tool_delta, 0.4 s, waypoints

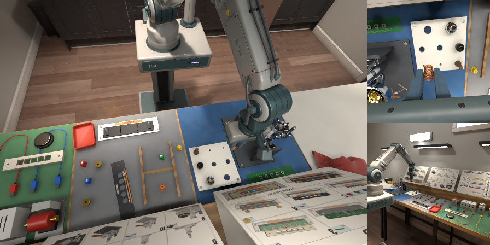R 197 520 225, 0 100 0, -98 0 -21, 17. Base. Camera 707, 5 87 50, 100 -6 0

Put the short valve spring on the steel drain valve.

R490444433500500500495
